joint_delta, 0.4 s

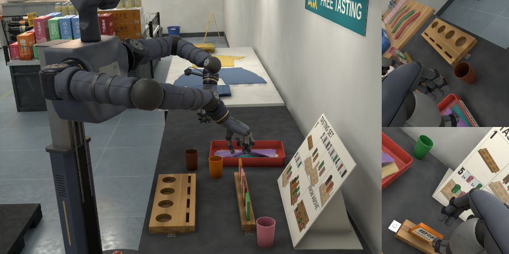R joints 89 7 -108 86 53 -56 74, 566 92 137, 0 0 -100, 93 37 0, 26, tips 15 25 125, 23 66 125, 6 67 125, -10 40 66, -22 39 59. L joints 51 86 -62 124 111 -58 -54, 362 274 179, 0 0 -100, -14 99 0, 34, tips 15 -22 124, 21 -71 125, 4 -71 125, -12 -72 122, -28 -73 109. Torso joints 737. Base. Camera 1020 -1343 785, -38 86 -35, 92 39 -4

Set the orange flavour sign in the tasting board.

R476489494474480514500492t500504499i500498499m500498499r500500499l501500499 L500500500500500500500501t500500500i500500500m500500500r500500500l500500500 B500500500
